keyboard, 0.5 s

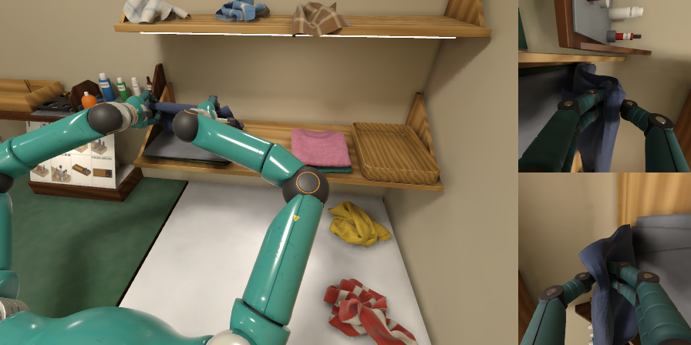R -133 345 766, 13 30 94, -4 95 -30, 4, tips 0 -15 143, 12 5 145, -12 6 145. L -330 338 791, 14 30 94, 4 -95 30, 3, tips 0 20 145, 12 1 146, -12 0 145. Base. Camera 1601, -1 60 80, 100 1 0

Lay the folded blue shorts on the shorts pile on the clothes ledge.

R> a4 f33 s35 k8 j1 x4 L> a5 f34 s36 k8 j1 x2
